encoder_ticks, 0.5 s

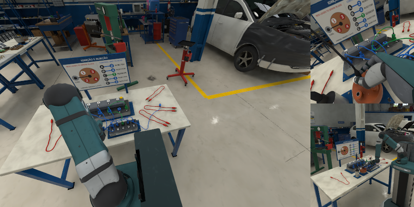R joints 68 43 134 -57 80, 290 -468 920, 79 -37 -49, -50 -85 -18, 3, tips 19 34 124, 17 58 125, 7 46 62. Torso joints 674. Base. Head -103 45. Camera -79 94 1628, -15 -69 -71, -98 22 0
2818,2534,3576,1397,2957,3,19,34,124,17,58,125,7,46,62,674,0,0,2048,879,2562

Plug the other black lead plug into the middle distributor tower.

2818,2543,3573,1394,2957,0,16,48,118,19,44,120,7,46,62,673,0,0,2048,880,2562
